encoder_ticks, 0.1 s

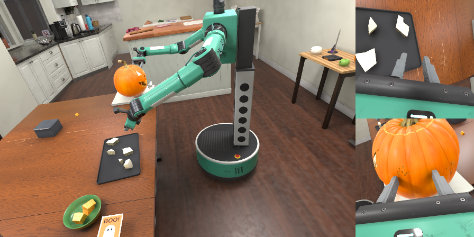R joints 57 24 -47 59 111 -69 -73, 760 -92 974, 8 90 -42, 100 -9 0, 70. L joints 79 89 -107 81 -40 34 -34, 549 655 899, 61 -31 -73, -1 -92 38, 33. Torso joints 673. Base. Camera 38 1480 1489, 22 -82 -54, -98 -18 -12
2697,2321,1514,2715,3309,1265,1215,70,2947,3058,834,2970,1591,2433,1664,33,673,0,0,2048

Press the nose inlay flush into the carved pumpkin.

2697,2317,1513,2713,3308,1267,1214,70,2941,3047,845,2890,1466,2471,1750,33,673,0,0,2048
